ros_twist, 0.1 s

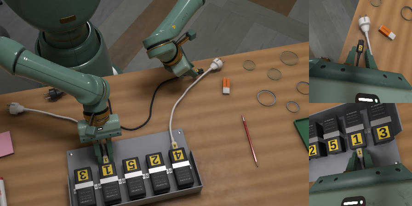R 727 -60 828, 54 -10 -83, -19 -98 -1, 20. L 545 309 827, 5 60 -80, 100 -9 0, 27. Camera 1150 -121 1768, -48 24 -84, 41 91 2

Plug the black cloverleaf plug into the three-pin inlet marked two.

right_twist: {linear: {x: -0.002, y: -0.003, z: 0.000}, angular: {x: 0.00, y: 0.00, z: 0.00}}
right_gripper: {position: 0.000}
left_twist: {linear: {x: 0.004, y: 0.020, z: -0.031}, angular: {x: 0.00, y: 0.00, z: 0.00}}
left_gripper: {position: 0.027}
